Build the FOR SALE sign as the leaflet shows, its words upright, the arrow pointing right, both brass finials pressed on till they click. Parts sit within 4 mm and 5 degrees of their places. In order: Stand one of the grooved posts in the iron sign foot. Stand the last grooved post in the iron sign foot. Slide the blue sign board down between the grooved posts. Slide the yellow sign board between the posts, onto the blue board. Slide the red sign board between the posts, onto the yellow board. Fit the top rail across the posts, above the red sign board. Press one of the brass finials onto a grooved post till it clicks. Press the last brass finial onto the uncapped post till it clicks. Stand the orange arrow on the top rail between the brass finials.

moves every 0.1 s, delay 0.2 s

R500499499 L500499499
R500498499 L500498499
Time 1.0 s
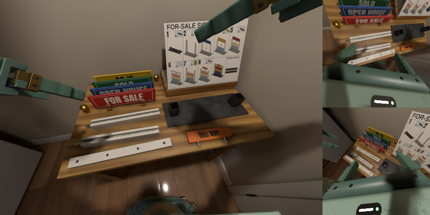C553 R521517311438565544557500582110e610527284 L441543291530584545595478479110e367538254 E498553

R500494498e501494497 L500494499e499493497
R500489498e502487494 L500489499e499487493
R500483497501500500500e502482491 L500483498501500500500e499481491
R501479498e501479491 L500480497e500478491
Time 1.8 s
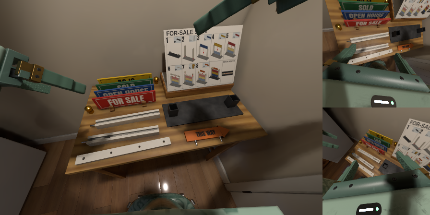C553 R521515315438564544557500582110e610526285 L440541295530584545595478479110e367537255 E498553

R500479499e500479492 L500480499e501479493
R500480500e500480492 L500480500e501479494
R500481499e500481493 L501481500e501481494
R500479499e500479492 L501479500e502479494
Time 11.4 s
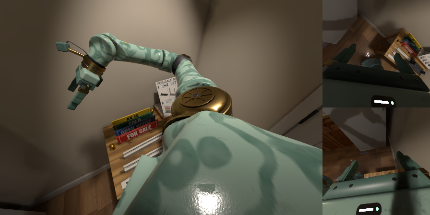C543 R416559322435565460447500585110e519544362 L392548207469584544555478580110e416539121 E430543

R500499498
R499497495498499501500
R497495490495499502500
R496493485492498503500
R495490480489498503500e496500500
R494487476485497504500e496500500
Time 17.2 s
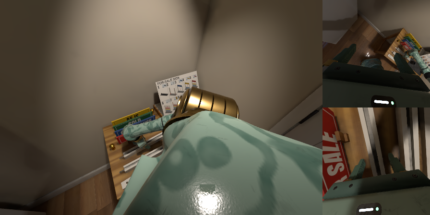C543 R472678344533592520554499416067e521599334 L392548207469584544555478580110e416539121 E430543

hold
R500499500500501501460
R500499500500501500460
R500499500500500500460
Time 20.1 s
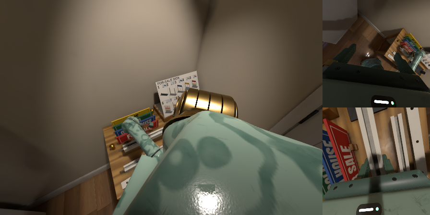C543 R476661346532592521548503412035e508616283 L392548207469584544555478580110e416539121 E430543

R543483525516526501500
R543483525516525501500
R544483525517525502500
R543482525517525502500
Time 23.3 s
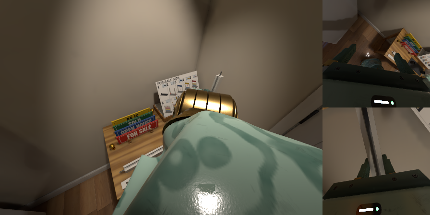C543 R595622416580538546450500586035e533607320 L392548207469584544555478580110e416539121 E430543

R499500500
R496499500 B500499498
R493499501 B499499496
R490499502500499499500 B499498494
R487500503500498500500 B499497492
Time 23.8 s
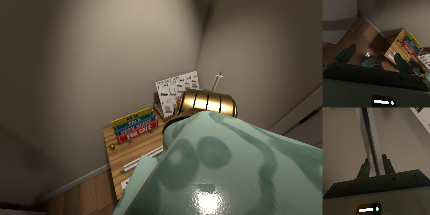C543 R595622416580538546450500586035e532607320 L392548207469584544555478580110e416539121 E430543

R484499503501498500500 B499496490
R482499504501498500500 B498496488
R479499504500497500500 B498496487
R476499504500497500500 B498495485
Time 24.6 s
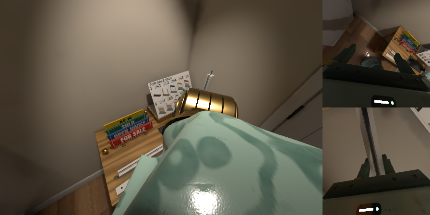C543 R579622419577537551445500583035e525608319 L392548207469584544555478580110e416539121 E430543

R465499504500496500500 B497493479
R463499503500495499500 B497492477
R462499503500495500500 B496492476
R461499502500495500500 B496492476
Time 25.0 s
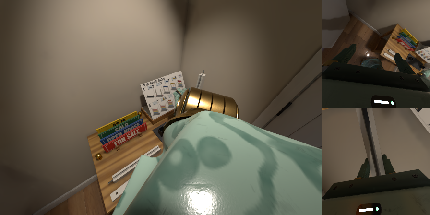C543 R566622420574538556440500580035e519610317 L392548207469584544555478580110e416539121 E430543

R461499501500495500500e486501495 B496492476
R460499500501495500500e487501494 B496492475
R459499500501495500500e485501494 B496492475
R459499500500495500500e483501495 B496492475
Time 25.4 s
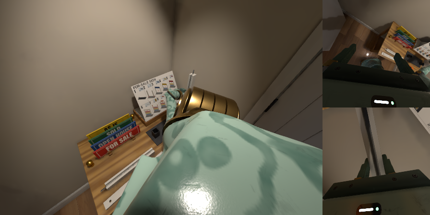C543 R549622421570538561434501575035e512610315 L392548207469584544555478580110e416539121 E430543

R459499498500495500500e483500494 B496491475
R459499497500495500500e484500494 B496491474
R460499497500495500500 B496492475
R462499497500495500500 B496492476
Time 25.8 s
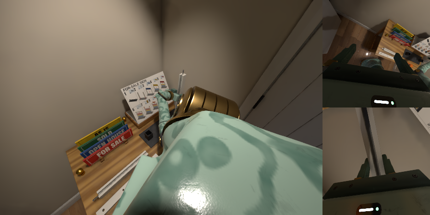C543 R532622420565537566429500570035e506610313 L392548207469584544555478580110e416539121 E430543

R461499495500495500500 B497492476
R463499495500495500500 B497492477
R465500495500495500500 B497493478
R467499494501496500500 B496493479
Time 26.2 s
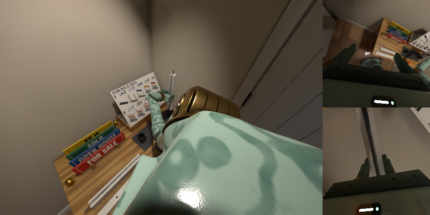C543 R518622419561537570425500566035e500610311 L392548207469584544555478580110e415539122 E430543

R469499494501496500500 B497493480
R471499494500496500500 B497494481
R473499495500496500500 B498494483
R475499494500497500500 B498495484
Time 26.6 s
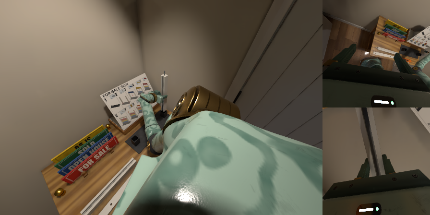C543 R503622416557537573421500561035e494609308 L392548207469584544555478580110e415539122 E430543

R478499494500497500500 B498495486
R481499495 B498496488
R484499496500498500500 B498496490
R487499496500498500500 B498497491
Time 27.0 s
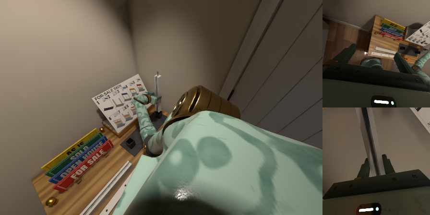C543 R491622414553537576418500557035e489609305 L392548207469584544555478580110e416539121 E430543

R490499497 B499498493
R493498498500499500500 B499499495
R495499499 B500499497
R498499499
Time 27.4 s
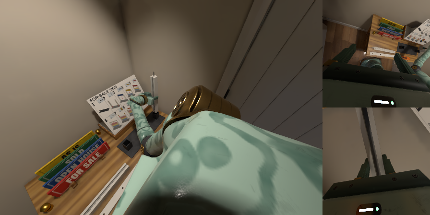C543 R485622412551537578416501555035e487608304 L392548207469584544555478580110e416539121 E430543

hold
hold
hold
R501505500501500500500
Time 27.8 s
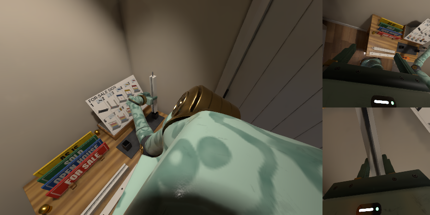C543 R484622412550538578416501554035e486608304 L392548207469584544555478580110e416539121 E430543

R502511501
R502514500501500499500
R501512500
R500511499
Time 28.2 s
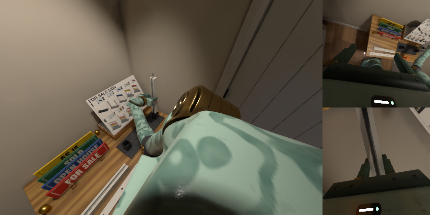C543 R484625412550537578416500554035e487608304 L392548207469584544555478580110e416539121 E430543

R500512500
R500518500
R500522500
R500523499
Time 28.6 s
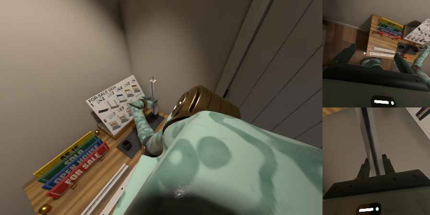C543 R484630412551536578416501554035e488608305 L392548207469584544555478580110e416539121 E430543

R500521499
R500515500
R500511500
hold
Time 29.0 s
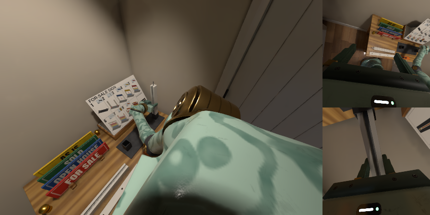C543 R484640412551536578416501554035e490609306 L392548207469584544555478580110e416539121 E430543

R500502499
R500502500
hold
R500502500499500501527
R500501500
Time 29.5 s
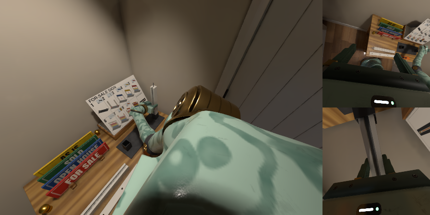C543 R484642412551536578416501554035e490608307 L392548207469584544555478580110e416539121 E430543

R500499500
hold
hold
hold
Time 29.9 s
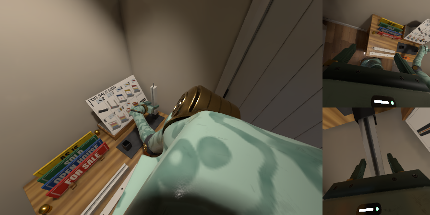C543 R484642412551536578416501554062e490608306 L392548207469584544555478580110e416539121 E430543

hold
hold
hold
hold
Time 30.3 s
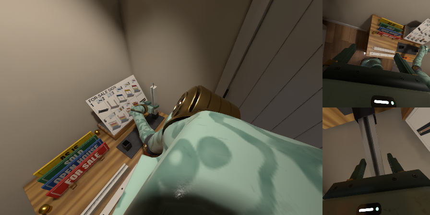C543 R484642412551537578416500554062e490608306 L392548207469584544555478580110e416539121 E430543

hold
hold
hold
hold
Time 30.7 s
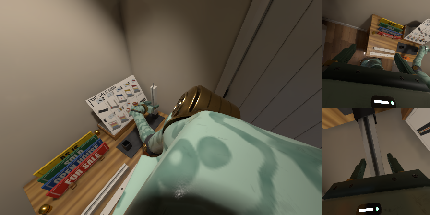C543 R484642412551537578416500554062e490608306 L392548207469584544555478580110e416539121 E430543

hold
hold
hold
hold
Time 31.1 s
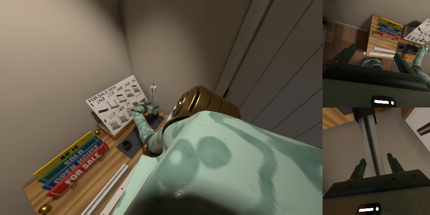C543 R484642412551537578416500554062e490608306 L392548207469584544555478580110e416539121 E430543

hold
hold
Re506501503
Re513503507
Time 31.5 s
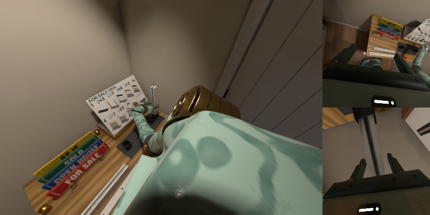C543 R484642412551537578416500554062e490608306 L392548207469584544555478580110e416539121 E430543

Re517503510
R500499499e517502509
R495495491e508503499
R489491482e499504487
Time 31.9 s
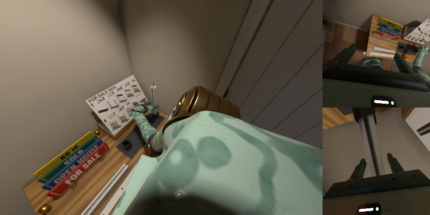C543 R484642412551537578416500554062e494609309 L392548207469584544555478580110e416539121 E430543

R487487472
R492485466
R513488466
R533492467500500499500
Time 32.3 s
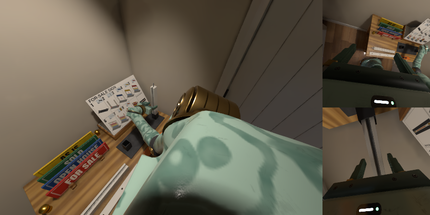C543 R481638405550537578416500554062e496611305 L392548207469584544555478580110e416539121 E430543

R538496463496497495500
R529499457491494490500e536508463
R510503455486491486500e532505473
R493507457482489483487e524502484
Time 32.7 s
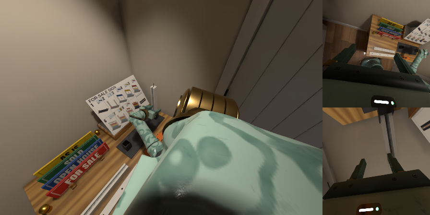C543 R489635391549538578415503552062e504616289 L392548207469584544555478580110e416539121 E430543

R482509460480487482500e514500492
R477510462480486482500e507500495
R475510462480486482500e503500498
R475510463480486482500e499500499
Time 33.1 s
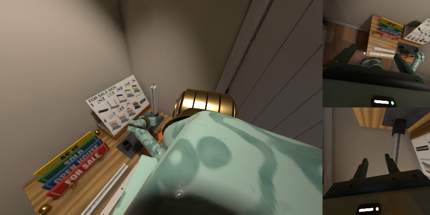C543 R489637373546545576412533534049e515617281 L392548207469584544555478580110e416539121 E430543

R474510463480485483500e497500500
R473511463480484483500e495500499
R474510463480483483500e494500500
R474510463481482484500e493500501
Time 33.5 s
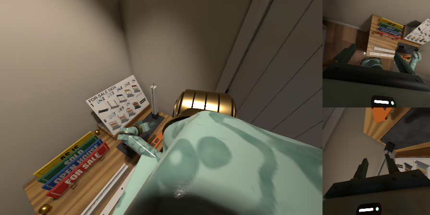C543 R480641359544554572418557507049e516617280 L392548207469584544555478580110e416539121 E430543

R474510463481481485500e492500500
R474510463481481485500e490499500
R473510462482481485500e488499501
R474510462482480486500e487499502
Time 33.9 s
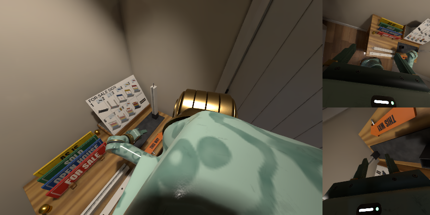C543 R468646341540564566440572466049e513617279 L392548207469584544555478580110e416539121 E430543

R474510463482479486500e486499501
R474509463483479487500e485498501
R474509462483478488500e484497501
R474510462483478488500e483497501
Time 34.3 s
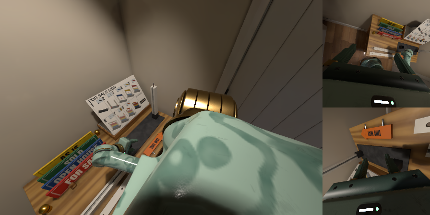C543 R457650325536572560469569435049e508616280 L392548207469584544555478580110e416539121 E430543

R474510463484477489500e481496501
R474509463484477489500e481496500
R474509462484477490500e480495501
R474509461485476490500
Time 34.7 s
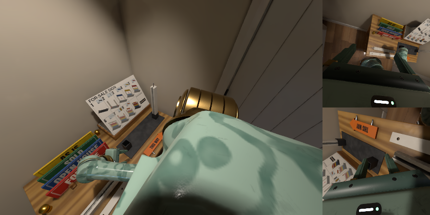C543 R448653311532578554501556417049e501615280 L392548207469584544555478580110e416539121 E430543

R474509462486476491500
R474509462485475492500
R474509462485475493500
R474509462486475493500
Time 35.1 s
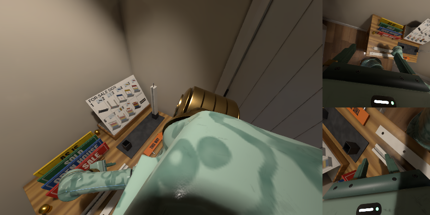C543 R436658293527585546542532415049e492612279 L392548207469584544555478580110e416539121 E430543

R476508464487476494500e473487507
R478507468488478495500e474486507
R483506475490482496500e478487504
R488504482493488497500e484490500
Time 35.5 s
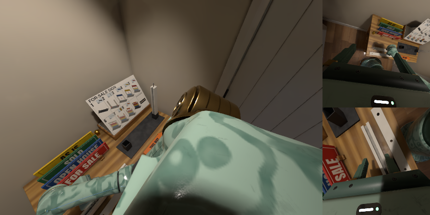C543 R425662278522590537572511431049e481608281 L392548207469584544555478580110e416539121 E430543

R493502490496494499500
R497500497498498500500
hold
hold
